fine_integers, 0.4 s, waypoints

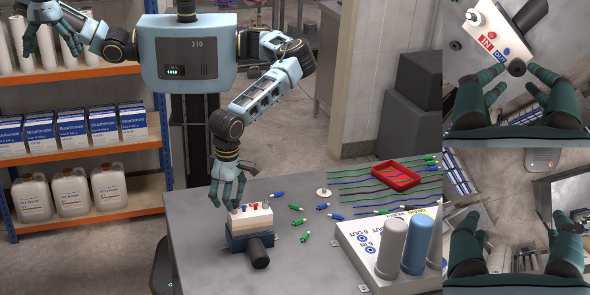R 363 -331 490, 0 0 -100, 0 100 0, 112, tips 19 -66 131, 19 66 131, -19 66 131, -19 -66 131. L 560 138 146, 0 1 -100, 90 -44 0, 34, tips 19 25 131, 19 -25 131, -19 -25 131, -19 24 131. Base. Camera 1599 171 908, -86 -4 -50, -3 100 -2
36284,-33112,48959,1,-31395,-15,11170,1858,-6587,13115,1857,6572,13121,-1857,6571,13121,-1857,-6572,13120,56020,13752,14622,-26659,-16554,-101,3419,1894,2497,13092,1857,-2542,13111,-1857,-2450,13097,-1857,2434,13072,0,0,0

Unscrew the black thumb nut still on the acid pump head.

36277,-33094,48957,-2,-31411,2,11170,1858,-6583,13116,1857,6567,13122,-1857,6567,13122,-1857,-6567,13122,54947,15376,14595,-31371,-281,-33,3376,1898,2476,13088,1857,-2514,13108,-1857,-2425,13109,-1857,2468,13080,1,1,0
